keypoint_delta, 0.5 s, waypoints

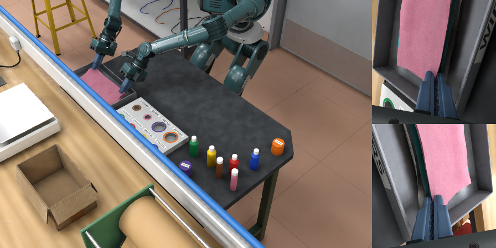R -428 1170 1547, -43 77 -48, -59 -64 -50, 3. L -285 1174 1383, -55 77 -34, 58 64 50, 3. Base. Camera 1212, -1 71 71, 100 1 0

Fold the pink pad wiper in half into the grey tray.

R500500501508509505492491491 L500500501508508505491490491 B500500500
